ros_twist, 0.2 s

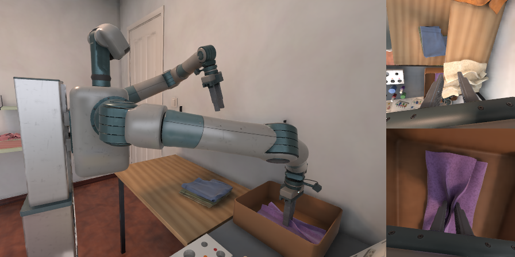R 730 -375 30, 1 0 -100, -99 -14 -1, 20. L 581 -39 501, 32 -8 -95, 88 40 26, 39. Base. Camera -26 -769 564, 52 83 -19, 85 -52 4

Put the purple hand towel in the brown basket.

right_twist: {linear: {x: 0.000, y: 0.000, z: 0.004}, angular: {x: 0.02, y: 0.03, z: 0.00}}
right_gripper: {position: 0.017}
left_twist: {linear: {x: 0.000, y: 0.000, z: 0.000}, angular: {x: 0.00, y: 0.00, z: 0.00}}
left_gripper: {position: 0.039}
cmd_vel: {linear: {x: 0.000, y: 0.000}, angular: {z: 0.00}}
